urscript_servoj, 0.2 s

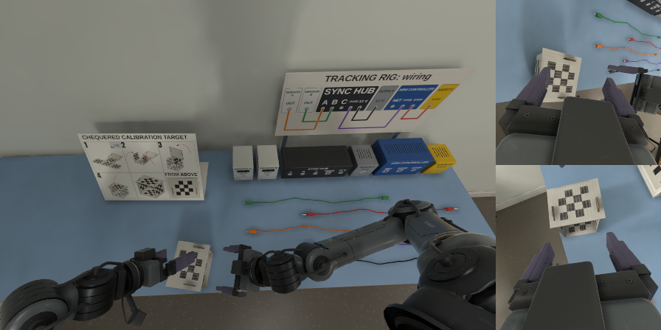R joints 6 46 -67 135 2 -54 33, 296 -20 160, 49 51 -71, 72 -70 0, 94. L joints 39 45 -50 118 -71 -13 104, 397 73 214, 6 -60 -80, -62 -65 44, 94. Torso joints 547. Base. Camera 214 -40 844, 41 -31 -86, -60 -80 0
servoj([0.1094, 0.8010, -1.1636, 2.3548, 0.0349, -0.9483, 0.5769]) # right
rq_move(0) # right
servoj([0.6850, 0.7874, -0.8741, 2.0566, -1.2344, -0.2183, 1.8129]) # left
rq_move(0) # left
set_torso([0.547])
set_base([0.000, 0.000, 0.0000])

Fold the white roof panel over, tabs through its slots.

halt
